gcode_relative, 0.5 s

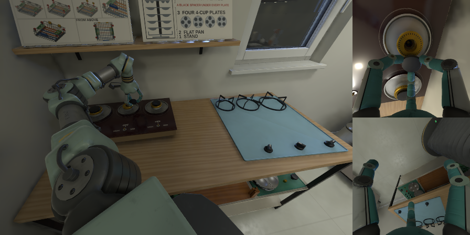R 346 -319 304, 0 0 -100, 0 100 0, 142, tips 0 -82 147, 71 41 147, -71 41 147. L 293 741 130, 4 20 -98, -8 98 19, 38, tips 0 28 145, 23 -13 145, -23 -13 145. Base. Head 50 40. Camera 78 67 556, 49 59 -65, 77 -64 0

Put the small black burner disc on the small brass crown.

T2 G91 G1 X-25.5 Y13.6 Z-3.2 A-3.0 B1.8 C0.4 S23.3
